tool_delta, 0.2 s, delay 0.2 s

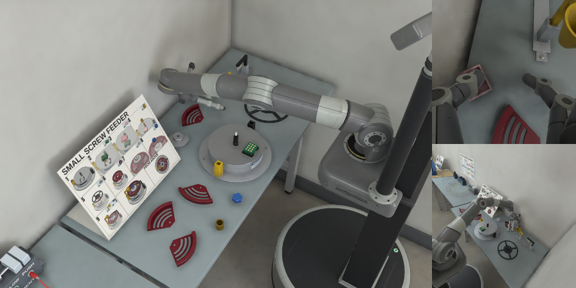R -70 1378 1553, 36 73 58, 88 -6 -47, 60, tips 0 -43 176, 30 125 157, 0 40 178, -30 125 157. Base. Camera 1415, 0 74 68, 100 0 0

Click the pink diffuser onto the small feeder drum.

R492511507501500500499t500500500i500500500m500500500r500500500 B500500500
